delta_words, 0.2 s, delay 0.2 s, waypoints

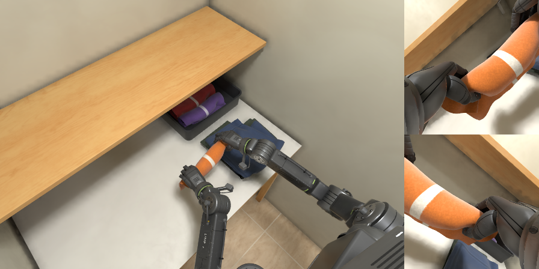R 92 888 542, -41 88 24, -65 -47 59, 20, tips 13 22 105, 18 55 106, 4 54 105, -11 50 102, -23 50 92. L -16 889 411, -21 88 42, 54 47 -70, 19, tips 13 -24 105, 17 -55 106, 3 -55 106, -11 -49 103, -23 -50 92. Base. Camera 1078, 2 83 56, 100 -3 0

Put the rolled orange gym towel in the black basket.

R right 2 up 2 near 2 tipaway 0 close 4t500503500i500498499m500499499r501500499l500502500 L right 2 up 2 near 2 close 2t500498500i500502500m500499500r500501500l500500500 B511501499
